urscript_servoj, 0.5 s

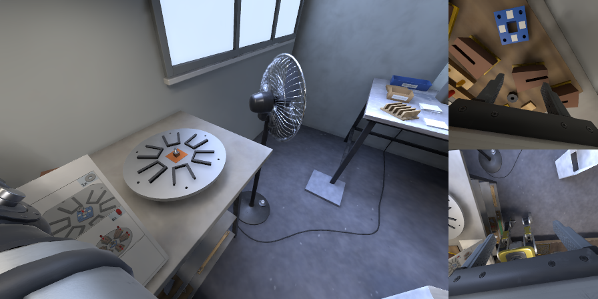R joints 149 32 -117 94 -42 97 -127, 375 -149 1286, 0 0 -100, 0 -100 0, 110. L joints 19 123 -95 78 -20 46 39, 37 697 965, 0 -1 -100, 88 47 0, 72. Torso joints 469. Base. Head 28 41. Camera 115 40 1351, 67 36 -65, 47 -88 0
servoj([2.6013, 0.5637, -2.0391, 1.6340, -0.7353, 1.7006, -2.2250]) # right
rq_move(0) # right
servoj([0.3273, 2.1499, -1.6663, 1.3673, -0.3457, 0.8041, 0.6776]) # left
rq_move(88) # left
set_torso([0.469])
set_base([0.000, 0.000, 0.0000])
set_head([0.4905, 0.7081])

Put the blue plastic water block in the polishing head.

servoj([2.6016, 0.5649, -2.0396, 1.6351, -0.7363, 1.7006, -2.2255]) # right
servoj([0.5182, 1.9255, -2.0586, 0.9358, -0.0741, 0.9438, 0.7602]) # left
set_base([0.000, 0.000, 0.0003])
set_head([0.4887, 0.7073])
